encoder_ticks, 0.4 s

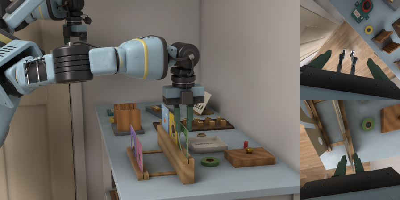R joints 59 105 -31 81 103 -90 -75, 353 -691 951, 1 0 -100, 85 -53 1, 22. L joints 151 19 -91 88 -62 99 -109, 481 53 1091, 0 0 -100, 0 -100 0, 110. Torso joints 347. Base. Camera -550 -1553 1317, 65 72 -22, 74 -67 -2
2716,3240,1701,2969,3225,1030,1200,22,3761,2260,1012,3047,1339,3175,810,110,347,0,0,2048

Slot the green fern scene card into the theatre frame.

2718,3240,1696,2970,3225,1033,1200,0,3761,2260,1012,3047,1339,3175,810,110,347,0,0,2048
